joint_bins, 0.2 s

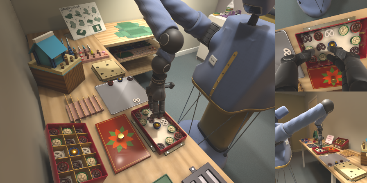R joints 120 11 -106 117 -68 21 109, 582 108 84, 0 0 -100, 5 100 0, 37, tips 0 -31 177, 15 29 179, -15 29 178. Torso joints 498. Base. Camera 855 599 674, -26 -71 -65, -95 31 5

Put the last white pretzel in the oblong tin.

133 142 118 136 134 126 55 62 128 128 128 128 128 128 128 128 128 129 128 128 128
